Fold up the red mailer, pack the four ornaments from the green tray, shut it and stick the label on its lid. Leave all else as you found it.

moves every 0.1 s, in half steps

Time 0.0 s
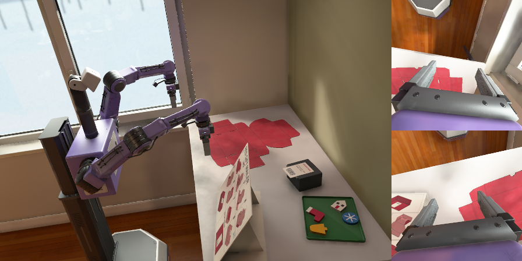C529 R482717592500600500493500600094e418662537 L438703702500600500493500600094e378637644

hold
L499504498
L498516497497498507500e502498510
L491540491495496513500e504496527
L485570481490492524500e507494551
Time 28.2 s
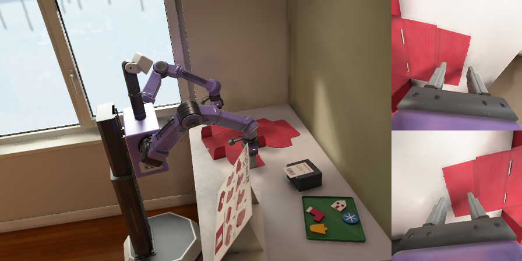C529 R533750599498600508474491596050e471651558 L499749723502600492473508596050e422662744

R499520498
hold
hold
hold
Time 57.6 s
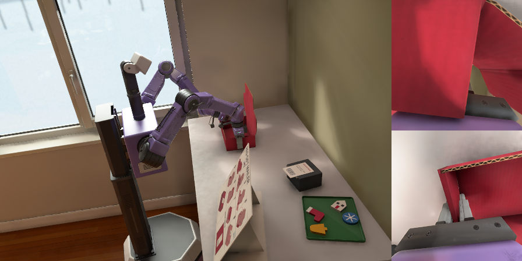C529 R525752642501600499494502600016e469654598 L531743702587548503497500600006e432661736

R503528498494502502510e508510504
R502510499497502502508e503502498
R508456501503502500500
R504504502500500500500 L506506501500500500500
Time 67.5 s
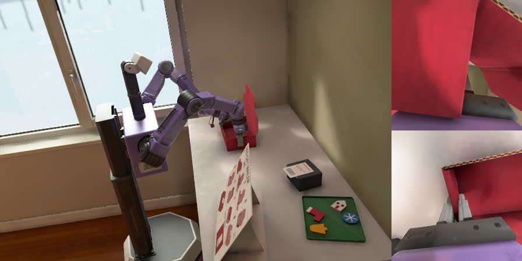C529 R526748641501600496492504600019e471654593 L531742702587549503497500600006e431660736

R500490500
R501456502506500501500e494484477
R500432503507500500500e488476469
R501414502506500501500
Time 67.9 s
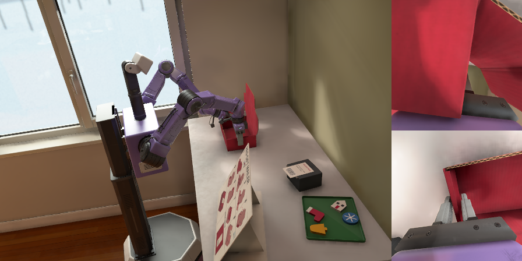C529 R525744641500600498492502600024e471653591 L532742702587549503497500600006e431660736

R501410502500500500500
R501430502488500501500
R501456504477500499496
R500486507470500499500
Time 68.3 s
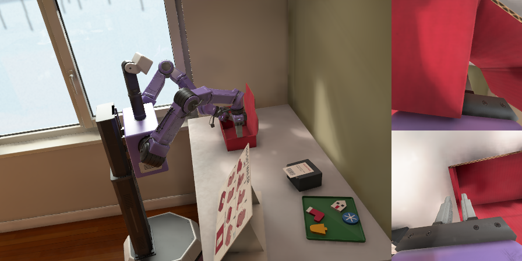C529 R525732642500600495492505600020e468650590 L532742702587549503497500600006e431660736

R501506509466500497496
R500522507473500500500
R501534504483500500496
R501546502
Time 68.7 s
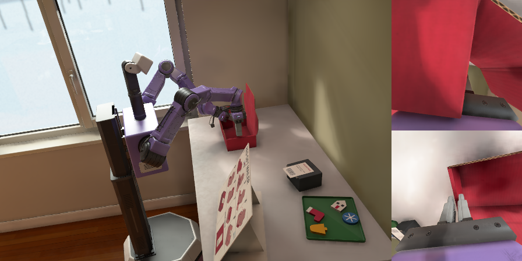C529 R525734643501598480492520598012e467653599 L532742702587549503497500600006e431660736

R503552500497500500497
R503542500
R502534499500500500497
R502534499
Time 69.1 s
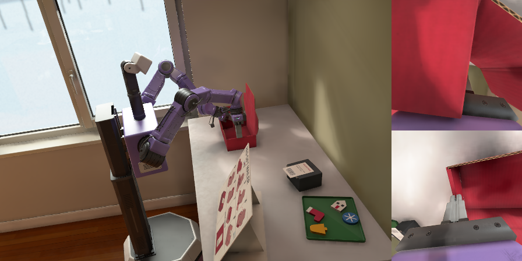C529 R525736642503598478492522597002e468654600 L531742702587549503497500600006e432660735

R501534502501500502497
hold
hold
R502542506502500503500 L506506501499500498516
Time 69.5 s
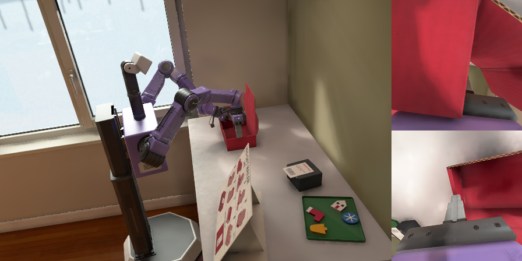C529 R525736642503598478493522597000e468654600 L531742702587549503497500600006e432660736

R503548508503498505500 L503504500
R503550508 L487490502
L468472503
R503550508 L446444503
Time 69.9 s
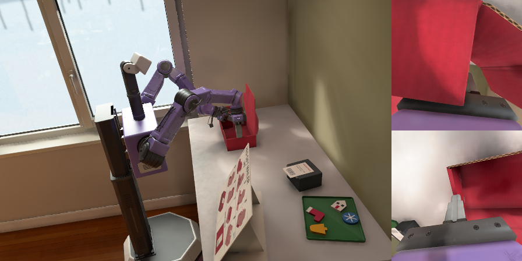C529 R525736642502598478492522597000e468655600 L529741702587548503497500600022e430660737

R504546509 L435430504500498503500e406450512
R502530510505498504500 L447434508496492515500e415432479
R502512510510498503526 L470446513491486529500
R503510508518498505500 L491460516486480536500
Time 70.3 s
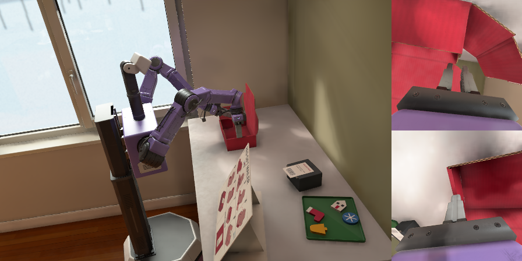C529 R525736643502598479492521597007e468655600 L519731702585553504494501600022e417651736

R503510498528498505500 L499466516484478540500
R503520493531500505500 L505458511486478532500e484418348
R501530492528500505500 L506460508488480528500e486464439
R501540494522500504500 L507464507488484525500e489506520
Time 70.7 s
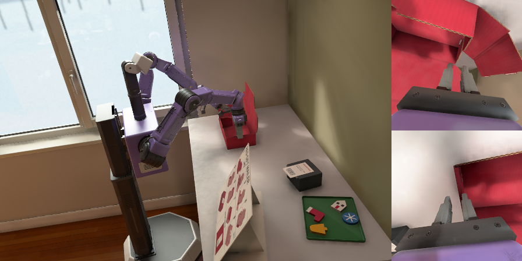C529 R526736643500600493491507599026e469652593 L519725704573568509483506598022e414638715

R500552497517500503500 L503476508488486528503e496526564
R500566497510500503500 L501482512485488535500
R501578494 L501480509483488541500
R501580494 L502482510479492547500
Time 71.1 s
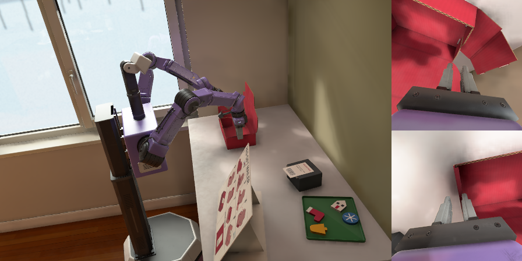C529 R526736643501600503491497600026e470651588 L518720706562578509474509596022e414642725

R511508502500500503500 L511508502500500503505e500500500
R511508502498500501500
hold
hold
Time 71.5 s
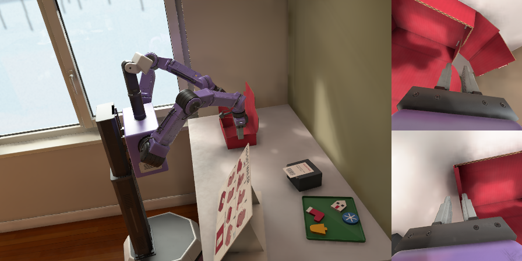C529 R527736643500600505491495599026e470651587 L520721706560580509474509596027e414642725

hold
hold
R502508499497500500503
R503502500493500500500 L502496503497502507500
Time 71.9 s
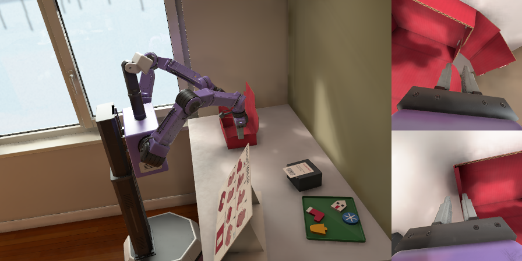C529 R527736643501600504491496599029e470651588 L519721706561579509474509596027e414642725

R502494503488500501500 L502492506495504513500
R502494513 L500486510491508521500
R501498522 L498486511488510525500
R499514520 L495482511488510525500
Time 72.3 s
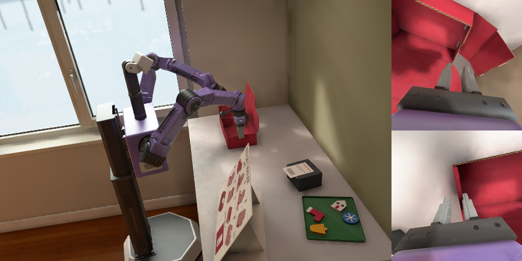C529 R527736645500600499491501600029e470652591 L519719707554584505476510597027e414645730

R498532511 L496482508488510525503
R499544506 L496482508490510527500
R501544502 L497484510490510527500
R501534502 L496482512490510527500
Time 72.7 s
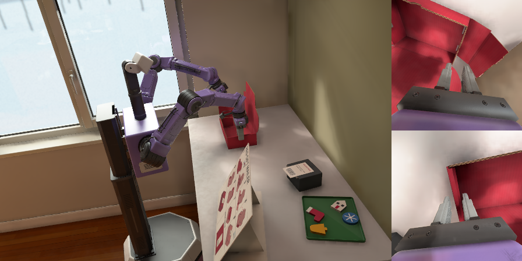C529 R527741646500600499491501600029e471654593 L519716709542591497479513597027e417649734

R500520500500500500493 L496480512488508525500
L496480512490508527500
R499502498500500500493 L495480511491508526500
R500498490 L497480510491510526500
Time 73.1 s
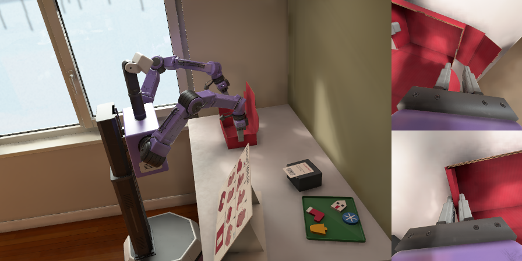C529 R527743646500600499491501600015e471654594 L518713711529595491482515597030e421652735

R504496478500500500494 L497480510488510525500
R508496448500498500500 L495480511488510525500
R512500416500496500496 L495480511488508525503
R517500385500494500500 L495480511490508527500
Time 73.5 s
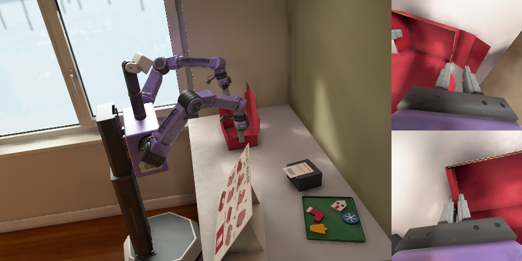C529 R528743641500600499490501599011e471653590 L518710712516597484484519597033e426654734

R519500367500492500496 L497486510490508524500
R518500375e500482417 L496530508485508518500e530532511
R514502398500494500500 L497578510479504508504e515548538
R508504435 L498616511471502501500
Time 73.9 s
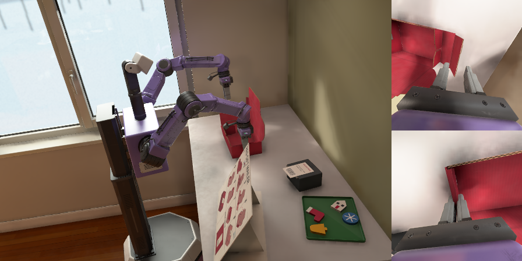C529 R531743622500600500487500599009e471649577 L517712713505597477486524596037e431657734

R503504466497498500497 L498630514466500497507
R502504486497500500497 L498626514464500494500
R501504494498500501497 L498616511465500495500
L499584508472500495500
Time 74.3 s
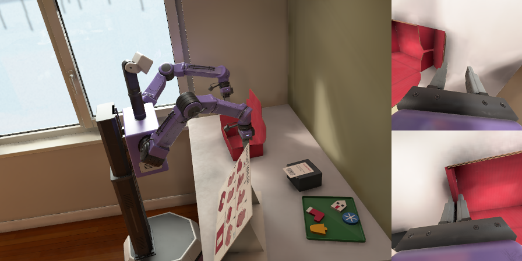C529 R531743618500600499486501599009e471649574 L517731715507591460487541590044e430668743

hold
hold
hold
hold
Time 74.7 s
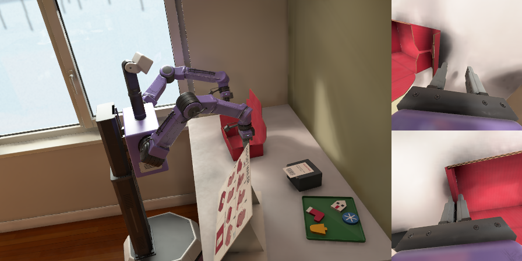C529 R531743618500600499486501599009e471649574 L517737716508588453487548587044e430672746

hold
L504514475490500500506
L509524450477500499510
L513518425463500496500
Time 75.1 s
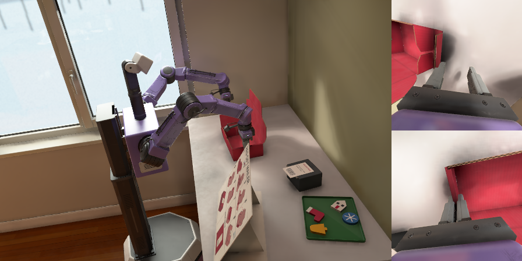C529 R531743618500600499486501599009e471649574 L517739712508585448488552584054e431673746

L515500414452500494500
L515492406445500492500
L516496404443500491500e508560519
L513508408448500492500
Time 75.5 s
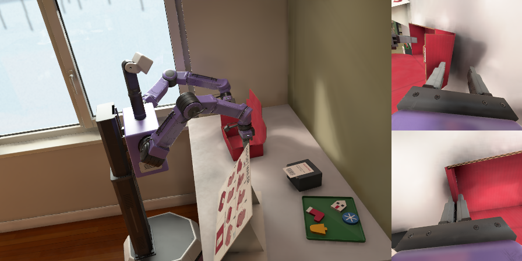C529 R531743618500600499485501599009e471649574 L519739698511568427490573567054e433679748

L514518415457500494500
L512516426
L509510433489500498494
L508498438511500502500
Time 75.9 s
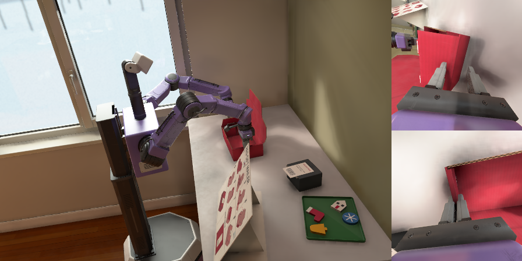C529 R531743618500600499486501599009e471649574 L521740687512556418492583555049e435686748

L507492441529500504494
L509490440550500509500
L507490441566500510500
L507496444578500511500
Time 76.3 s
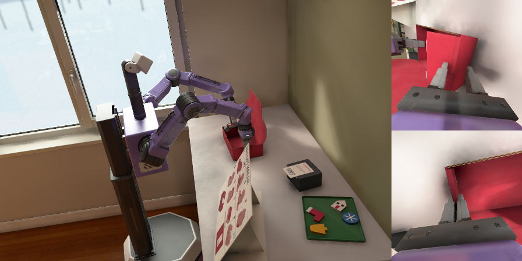C529 R531743618500600499486501599009e471649575 L522738678510573432489568572043e439677741

L509504450587500512500
L505524462595500514500
L505540479600500513500e550432328
L503546493591500512500
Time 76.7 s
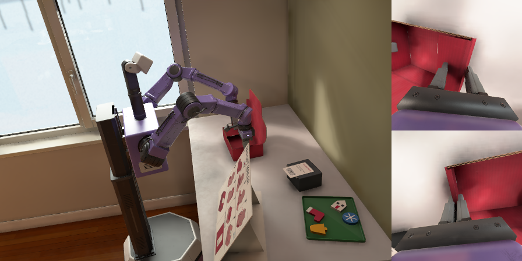C529 R531743617500600499486501599009e471649575 L523741673504596472486528595042e446662720

L502544503577500509497
L501546509555500508500
L502548510537500504497
L501552509521500502500
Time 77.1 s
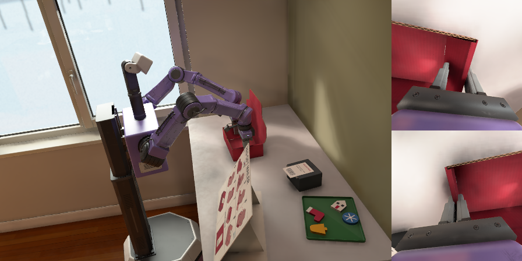C529 R531743617500600499486501599009e471649575 L523747673500600501485499599038e451660703

L503552508513500501500
L501538512
L500526514501498502486
L500510517496498501500
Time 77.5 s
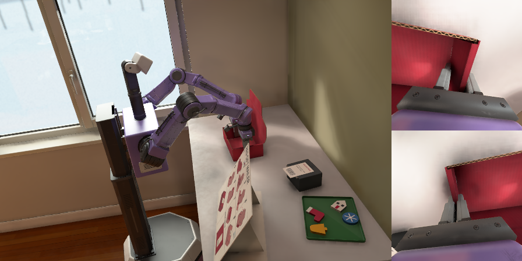C529 R531743617500600498486502599009e471649575 L523751675500600502486498599028e452661701

L498506518494498499490
L498504518494500499490
L499502516494500499490
L501500512497500500490
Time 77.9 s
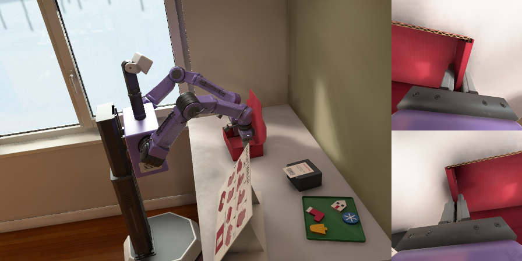C529 R531743617500600499486501599009e471649575 L523751676501600496486504599016e451661706

R501504502500500500500 L501498509501498502491
L501498509511498502492
R501504502500500500497 L501500509520498503492
L500500507521500502492
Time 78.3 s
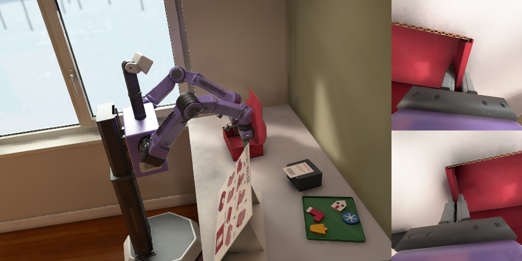C529 R531743618500600499486501599009e471649574 L523750677500600500485500599015e451661705

R500504500 L500502507517500503500
hold
hold
hold
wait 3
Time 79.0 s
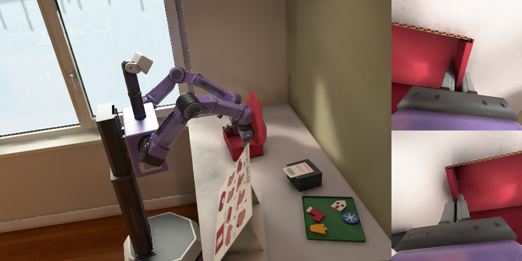C529 R531743618500600499486501599009e471649574 L523750677500600501486499599015e451661703

L502508503504500502510
L504512502500500500506
L504514499497500500500
L502514503
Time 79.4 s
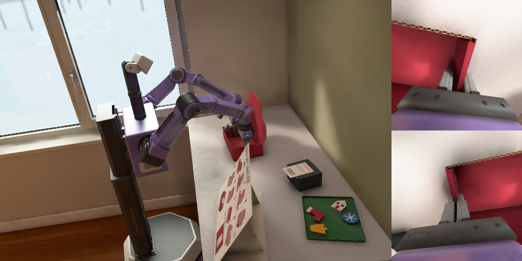C529 R531743618500600499486501599009e471649575 L523751677500600500486500599021e452661704

L502510503
L501504504500500500479
L501498504
L501496502498500501500
L500492500496500501500
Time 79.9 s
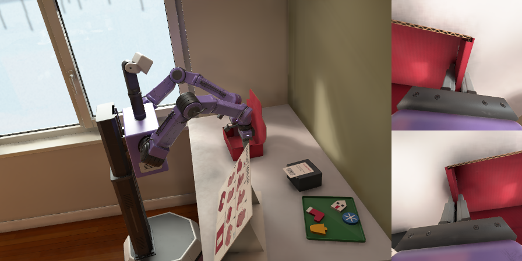C529 R531743618500600499486501599009e471649574 L523752677500600500486500599013e452662704

L500490500
L500490500500500500500
L500494500503500500500
L500496500503500500500
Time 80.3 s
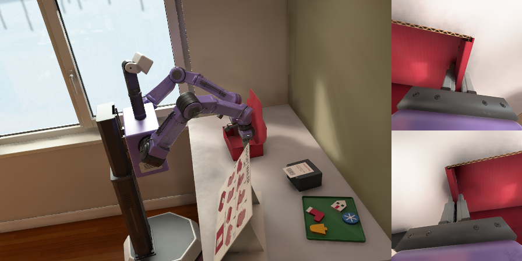C529 R531743618500600500486500599009e471649574 L523751677500600501486499599013e451661704

L500498500503500500500
hold
hold
hold
L500512500504500502505
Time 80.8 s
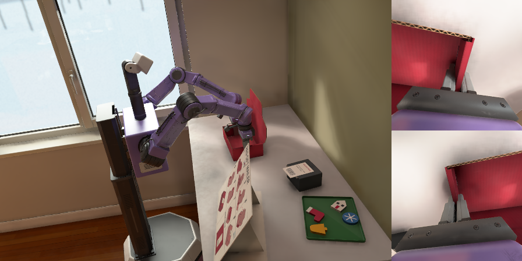C529 R531743618500600500486500599009e471649574 L523751677500600502486498599013e452661703

L500522500508500501500
L501532502
L500536503e513518491
L498538501508500501505
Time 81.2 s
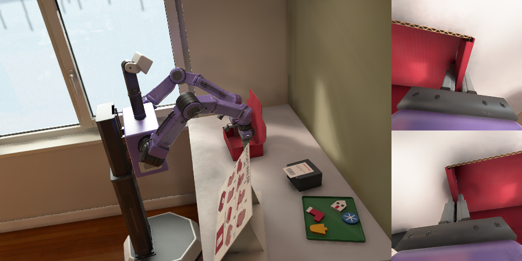C529 R531743618500600499486501599009e471649575 L523752677500600503486497599013e452662702

L500542503
L498542501506500501505
hold
L498540501
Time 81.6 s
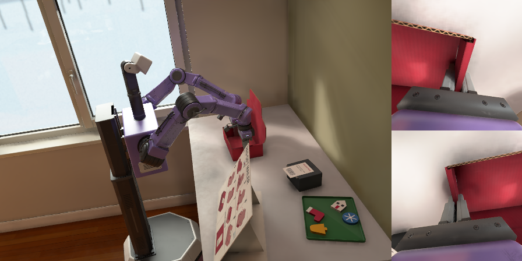C529 R531743617500600499487501599009e471649575 L523752677501600503486497599014e452662703

hold
L498538501506500505500
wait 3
L498522501
L498508501503500505510
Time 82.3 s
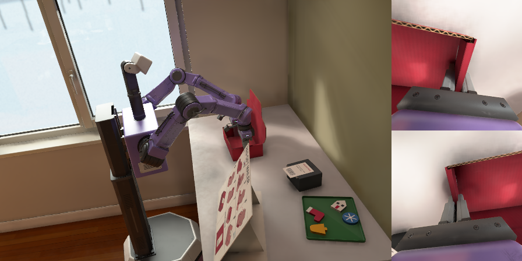C529 R531743617500600499487501599009e471649575 L523753677502600503486497599014e452662703

L498500501
L503480500501500502500
L500448500497500500500
L500412500493498500500
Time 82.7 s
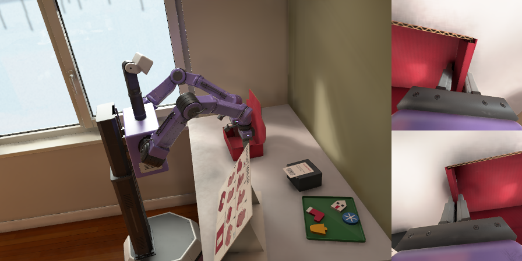C529 R531743617500600499486501599009e471649574 L523752677500600504486496599024e452662702

R500504503 L500384500
L500376500500500500500
L500404500511500502500e481472484
L500440497522500504496
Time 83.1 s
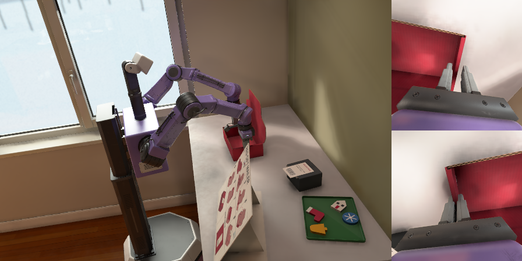C529 R531743618500600499486501599009e471649575 L523735677500600503486498599024e447656703

L500480493531500505500
R500504500 L502504489533500506496
L503520490527500503500
L501532494517500503496
